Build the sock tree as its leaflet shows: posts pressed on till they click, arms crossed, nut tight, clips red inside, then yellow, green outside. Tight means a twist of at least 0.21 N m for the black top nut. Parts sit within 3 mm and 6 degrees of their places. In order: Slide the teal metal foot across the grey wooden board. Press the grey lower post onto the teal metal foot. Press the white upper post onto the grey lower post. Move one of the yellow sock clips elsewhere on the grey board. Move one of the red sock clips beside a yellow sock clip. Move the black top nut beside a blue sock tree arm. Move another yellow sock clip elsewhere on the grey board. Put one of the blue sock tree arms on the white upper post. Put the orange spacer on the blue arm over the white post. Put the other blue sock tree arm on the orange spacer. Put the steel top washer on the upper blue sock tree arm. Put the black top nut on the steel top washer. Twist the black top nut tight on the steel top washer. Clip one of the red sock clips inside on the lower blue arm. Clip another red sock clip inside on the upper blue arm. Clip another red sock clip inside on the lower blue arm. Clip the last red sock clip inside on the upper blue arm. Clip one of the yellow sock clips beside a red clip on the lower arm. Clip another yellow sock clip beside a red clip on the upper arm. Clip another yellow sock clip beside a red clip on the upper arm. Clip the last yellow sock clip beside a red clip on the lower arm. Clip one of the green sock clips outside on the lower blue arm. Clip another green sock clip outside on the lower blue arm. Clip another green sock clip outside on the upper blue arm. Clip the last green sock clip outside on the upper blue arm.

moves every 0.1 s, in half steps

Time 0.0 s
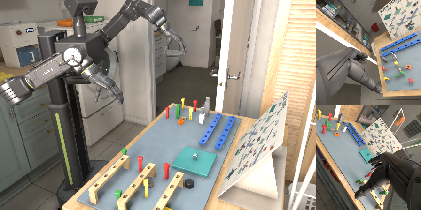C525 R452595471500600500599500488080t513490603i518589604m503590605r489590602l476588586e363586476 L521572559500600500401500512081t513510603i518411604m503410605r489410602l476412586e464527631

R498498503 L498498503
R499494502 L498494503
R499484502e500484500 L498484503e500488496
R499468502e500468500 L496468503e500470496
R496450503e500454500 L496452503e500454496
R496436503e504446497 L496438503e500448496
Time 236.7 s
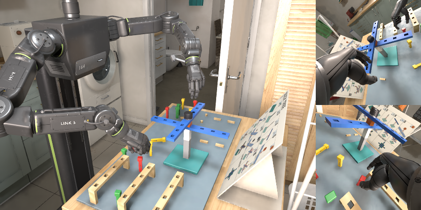C525 R482632439502597526600500491024t512514604i512565605m505537562r491534555l482533550e386578407 L535599494499600500486500599038t513486605i520435606m505436605r492466555l482467550e515539587

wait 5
R498498499
L497498501
hold
hold
hold
Li500499500
Lt500505501i499494501m500508496
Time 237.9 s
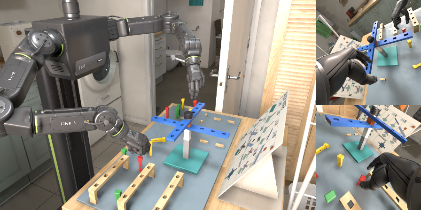C525 R482632439502597526600500491024t512514604i512565605m505537562r491534555l482533550e386578408 L535599493499600500486500599038t513486605i520435606m505436605r492466555l482467550e515539587

Lt500513501i496485501m499519485
Lt500520499i494480499m500525469
Lt500519498i495483497m501519466
Li496491497m501508474
Lm500502490
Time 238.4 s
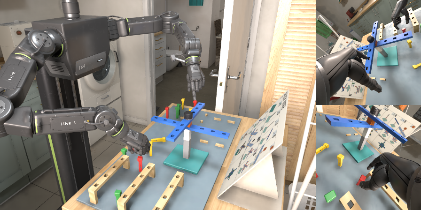C525 R482632439502597526600500491024t512514604i512565605m505537562r491534555l482533550e386578408 L535599493499600500486500599058t512509604i514412604m505463567r492466555l482467550e515539587

Lm500500495
hold
hold
R499502502
R497514501t500502500i500498500
R496528500t501507499i501493499m500500499r500500499l500500499
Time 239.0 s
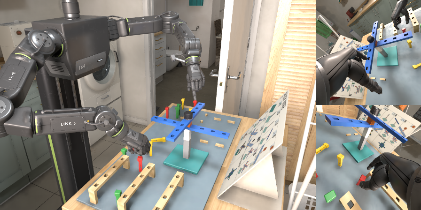C525 R482633439502597526600500491024t512514604i512565605m505537562r491534555l482533550e386578408 L535599494499600500486500599059t512510603i513414605m505463563r492466555l482467550e515539587

R496536500t500501500i500499500m501500500r501500500l501500500
R497534501500502500500t501506499i501494499m500500499r500500499
R499522502t500499501i500501501m500500501r500500501l500500501
R499512502t500504500i500496500m499500500r499500500l499500500
Rt499498501i499502501r500500501l500500501
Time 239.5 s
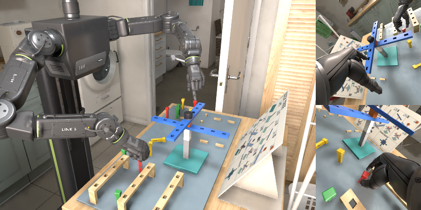C525 R482639439503597526600500490017t513518604i513560605m505537562r491534555l482533550e387580409 L535599493499600500486500599059t512510603i513414605m505463563r492466555l482467550e515539587

Rt500499500l501500500
Rt500498500l501500500
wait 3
R497498501
hold
Rt500505500i500493499 L500504509500498500500t500490501i500506500
R499500502 L502512524500492500500t500485501i500512500
Rt500505500i500494500 L509522546500486500500t500485501i500512500
